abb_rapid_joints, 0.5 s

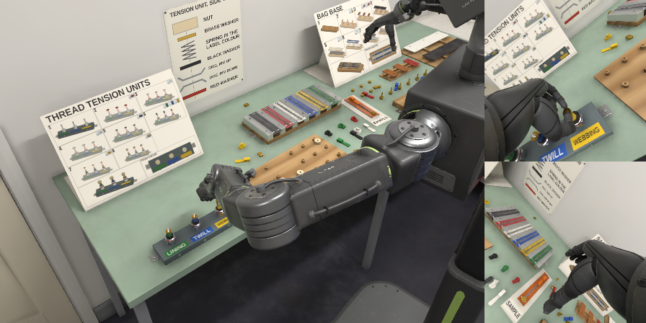R joints 34 91 -20 126 -103 71 -142, 441 -358 291, 0 0 -100, 100 0 0, 81, tips 13 -10 103, 18 89 104, 3 90 105, -11 90 102, -24 88 86. L joints 93 77 -122 107 61 -27 43, 491 344 74, -2 -13 -99, -99 13 0, 4, tips 15 -26 91, 15 -49 92, 5 -37 55, -9 -35 50, -18 -34 45. Torso joints 778. Base. Camera -157 873 933, 54 -53 -65, -72 -69 -4
T_ROB_R: MoveAbsJ [33.9,90.6,-19.8,125.9,-103.3,71.2,-142.0], vmax, fine, tool0;
T_ROB_R: g_MoveTo 80.6;
T_ROB_R: Set_thumb [12.5,-10.4,103.3];
T_ROB_R: Set_index [17.7,89.0,104.3];
T_ROB_R: Set_middle [3.3,89.6,105.3];
T_ROB_R: Set_ring [-10.5,89.9,102.2];
T_ROB_R: Set_little [-23.7,87.8,85.8];
T_ROB_L: MoveAbsJ [93.1,76.6,-122.0,106.9,60.8,-26.9,42.8], vmax, fine, tool0;
T_ROB_L: g_MoveTo 4.4;
T_ROB_L: Set_thumb [14.5,-26.1,90.7];
T_ROB_L: Set_index [15.4,-49.1,91.7];
T_ROB_L: Set_middle [5.4,-37.1,55.1];
T_ROB_L: Set_ring [-8.6,-34.6,49.7];
T_ROB_L: Set_little [-18.2,-34.0,44.8];
Set_torso [778.2];
Set_base [0.0,0.0,0.0];

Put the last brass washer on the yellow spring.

T_ROB_R: MoveAbsJ [33.9,90.5,-19.8,125.8,-103.4,71.3,-142.0], vmax, fine, tool0;
T_ROB_L: MoveAbsJ [91.9,75.9,-122.0,106.0,59.8,-25.8,43.8], vmax, fine, tool0;
T_ROB_L: g_MoveTo 0.0;
T_ROB_L: Set_thumb [15.3,-29.4,88.5];
T_ROB_L: Set_index [16.0,-45.7,90.0];
T_ROB_L: Set_middle [5.4,-37.2,55.1];
T_ROB_L: Set_ring [-8.8,-34.7,49.6];
T_ROB_L: Set_little [-17.8,-34.0,44.7];
Set_base [0.1,0.0,0.0];
